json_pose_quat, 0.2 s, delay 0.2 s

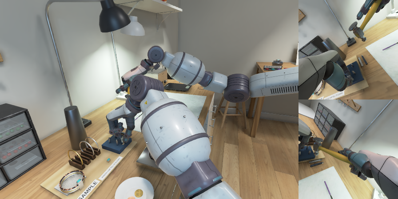R 1044 -92 138, 14 1 -99, 86 49 13, 0, tips 83 119 97, 33 54 71, 7 54 66. L 945 145 58, 5 2 -100, -99 -11 -5, 0, tips 21 -44 152, 25 -69 154, 9 -55 79. Base. Camera 601 559 426, 42 -82 -38, -90 -44 -6
{"right": {"position": [1.044, -0.092, 0.138], "rotation": [0.059, 0.505, 0.860, 0.041], "gripper": 0.000, "thumb": [0.083, 0.119, 0.097], "index": [0.033, 0.054, 0.071], "middle": [0.007, 0.054, 0.066]}, "left": {"position": [0.945, 0.145, 0.058], "rotation": [0.023, -0.743, 0.668, -0.012], "gripper": 0.000, "thumb": [0.021, -0.044, 0.152], "index": [0.025, -0.069, 0.154], "middle": [0.009, -0.055, 0.079]}, "base": [0.000, 0.000, 0.000]}

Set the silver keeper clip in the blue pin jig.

{"right": {"rotation": [0.057, 0.505, 0.860, 0.042], "thumb": [0.084, 0.118, 0.098], "index": [0.033, 0.056, 0.070], "middle": [0.007, 0.056, 0.066]}, "left": {"position": [0.944, 0.145, 0.054], "rotation": [0.027, -0.743, 0.668, -0.010], "thumb": [0.023, -0.049, 0.151], "index": [0.026, -0.063, 0.153], "middle": [0.009, -0.056, 0.078]}}
